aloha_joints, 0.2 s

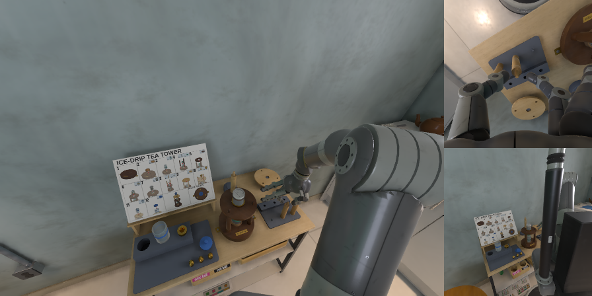R joints 17 21 4 111 -13 57 -116, 538 -103 149, 0 5 -100, 8 100 5, 34, tips 0 -30 175, 30 125 157, 0 28 178, -30 125 157. Torso joints 645. Base. Camera 27 167 811, 81 9 -58, 12 -99 0
[0.300, 0.359, 0.069, 1.945, -0.231, 0.991, -2.016, 0.22, 0.000, -0.030, 0.175, 0.030, 0.125, 0.157, 0.000, 0.028, 0.178, -0.030, 0.125, 0.157, 0.645, 0.000, 0.000, 0.000]

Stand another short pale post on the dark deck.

[0.301, 0.391, 0.071, 1.962, -0.215, 0.930, -1.998, 0.22, 0.000, -0.030, 0.175, 0.030, 0.124, 0.157, 0.000, 0.028, 0.178, -0.030, 0.126, 0.157, 0.645, 0.000, 0.000, 0.001]
